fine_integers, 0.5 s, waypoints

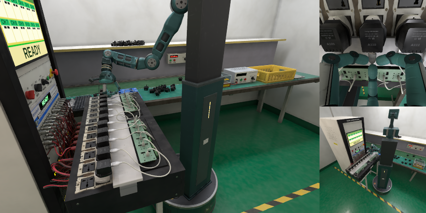R 278 376 170, -8 -6 -100, 62 -79 0, 11, tips 0 -18 138, 14 8 136, -7 4 131. Base. Camera -684 745 540, 72 -56 -41, -62 -79 -2
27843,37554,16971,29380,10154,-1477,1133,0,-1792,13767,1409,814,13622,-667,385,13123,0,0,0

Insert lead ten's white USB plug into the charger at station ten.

27378,36212,16122,28138,10008,-1962,2091,0,-2074,13754,1658,963,13627,-1427,799,13356,-11,1,-1
